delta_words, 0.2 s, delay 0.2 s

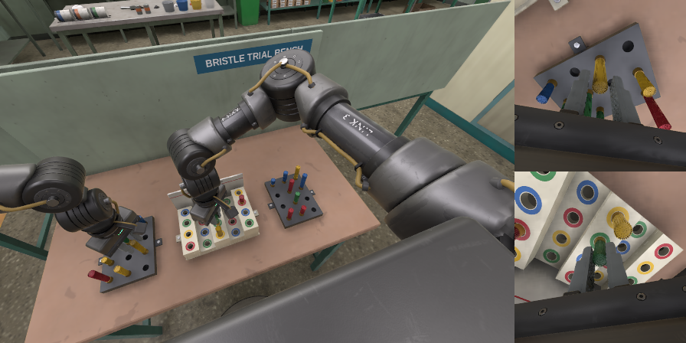R -130 584 277, 0 100 0, -38 0 -93, 16. L -359 593 201, 0 100 0, -34 0 -94, 27. Base. Camera 688, 0 79 62, 100 0 0

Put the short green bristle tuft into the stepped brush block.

R up 1 tipaway 0 open 11 L right 0 tipaway 0 close 27 B500500500
